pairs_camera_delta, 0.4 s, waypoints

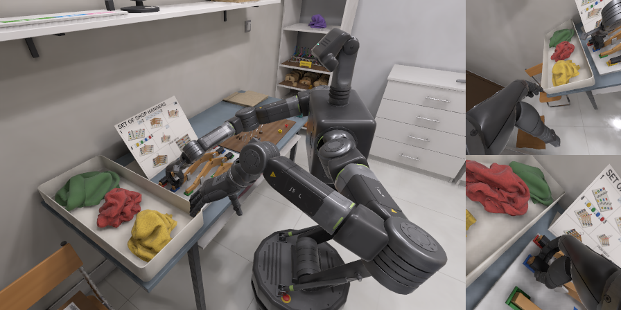R -258 126 1154, 0 82 58, -91 -25 35, 20, tips 15 27 124, 24 63 125, 6 61 124, -10 43 56, -22 42 51. L -41 148 687, 0 82 57, 99 9 -14, 96, tips 15 12 123, 21 -106 124, 4 -106 125, -13 -107 122, -28 -104 102. Base. Camera 806, 0 -82 -57

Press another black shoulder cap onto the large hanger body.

R: position x=+2 y=+14 z=+10 rotation rx=+0.1 ry=+0.3 rz=-0.3 grip=-15 thumb thumb_x=+3 thumb_y=+28 thumb_z=-10 index index_x=-2 index_y=-13 index_z=-4 middle middle_x=-1 middle_y=-12 middle_z=-5 ring ring_x=+0 ring_y=+0 ring_z=+0 little little_x=+0 little_y=+0 little_z=+0 | L: position x=+1 y=+0 z=+0 rotation rx=+0.0 ry=+0.0 rz=-0.1
